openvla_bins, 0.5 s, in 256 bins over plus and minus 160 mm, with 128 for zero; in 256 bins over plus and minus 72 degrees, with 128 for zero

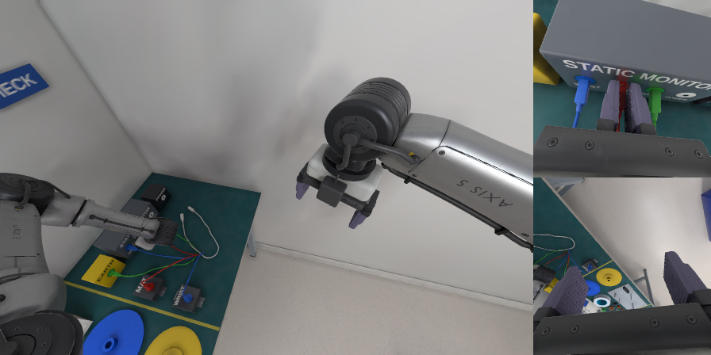R 114 46 350, 0 64 76, 82 44 -37, 94. L -475 217 715, -82 20 54, 22 -75 62, 11. Base. Camera 749, 0 -65 -76

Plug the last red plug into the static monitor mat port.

128 128 128 128 128 128 255 115 125 128 128 128 128 0 128 128 128
